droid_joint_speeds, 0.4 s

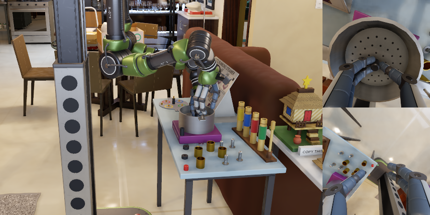R joints 37 -8 121 41 -103 111, 383 -363 1061, 0 0 -100, -71 -71 0, 50, tips 0 -34 145, 12 33 147, -12 33 147. L joints -16 -3 84 34 -63 113, 437 72 867, -1 6 -100, 31 -95 -6, 7, tips 0 13 144, 12 -11 146, -12 -11 146. Torso joints 820. Base. Camera 103 -1559 1501, 9 94 -34, 100 -9 1

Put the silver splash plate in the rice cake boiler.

[0.00, 0.00, 0.00, 0.00, 0.00, 0.00, 0.60, 0.000, 0.000, 0.000, 0.000, 0.000, 0.000, 0.000, 0.000, 0.000, 0.00, 0.00, 0.00, 0.00, 0.00, 0.00, 0.93, 0.000, 0.024, 0.008, 0.000, -0.019, 0.008, 0.000, -0.024, 0.009, 0.000, 0.000, 0.000, 0.000]
